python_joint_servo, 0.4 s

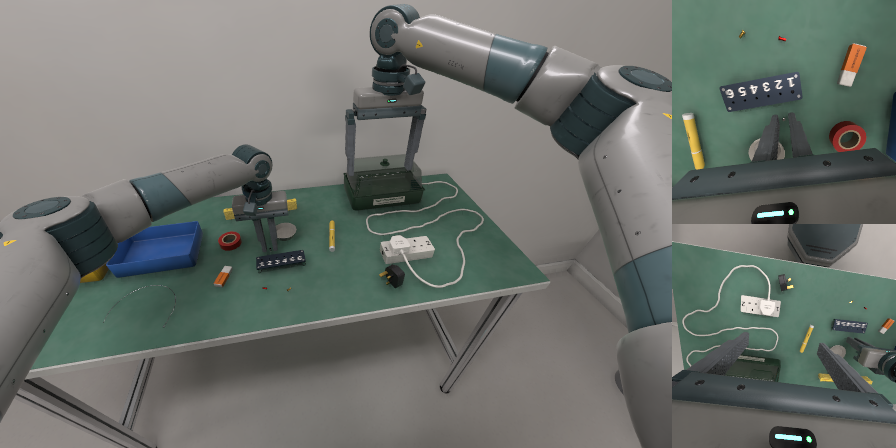R joints 104 33 -87 79 -81 102 -132, 688 -223 264, 0 0 -100, 0 100 0, 128. L joints 83 14 -90 66 84 -86 53, 725 64 21, 0 0 -100, 0 100 0, 18. Torso joints 698. Camera 141 -17 582, 75 -14 -65, -19 -98 0
right.servo_j([1.807, 0.573, -1.526, 1.386, -1.407, 1.774, -2.306])
right.gripper.move(0.128)
left.servo_j([1.449, 0.244, -1.569, 1.159, 1.471, -1.496, 0.921])
left.gripper.move(0.018)
torso.move(0.698)

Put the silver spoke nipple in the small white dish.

left.servo_j([1.447, 0.244, -1.569, 1.158, 1.470, -1.496, 0.921])
left.gripper.move(0.006)
